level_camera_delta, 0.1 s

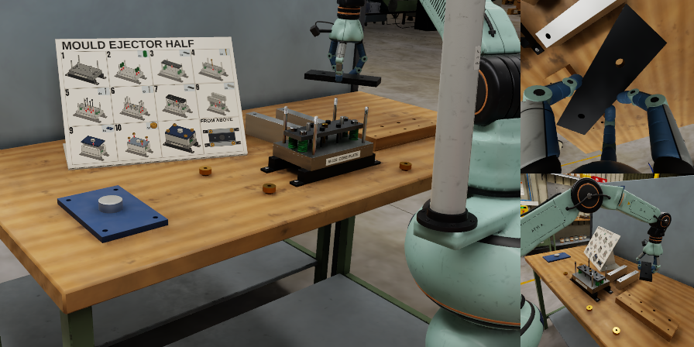R 238 318 1653, -1 100 2, 31 -1 95, 49, tips 0 -48 147, 9 20 142, -21 18 144. Base. Camera 1380, 1 35 94, 100 -4 0

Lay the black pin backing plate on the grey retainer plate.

R489474458499482500485t500543484i506467493m500473493 B500500500
